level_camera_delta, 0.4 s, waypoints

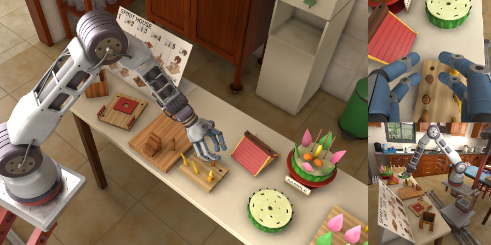R 124 1083 756, 61 71 -35, -50 0 -87, 28, tips 18 -22 147, 18 22 147, -18 22 147, -18 -22 147. Base. Camera 1997, 0 77 64, 100 -1 0

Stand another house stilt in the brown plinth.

R500523502500500500488t500507500i500493500m500493500r500507500 B500500500
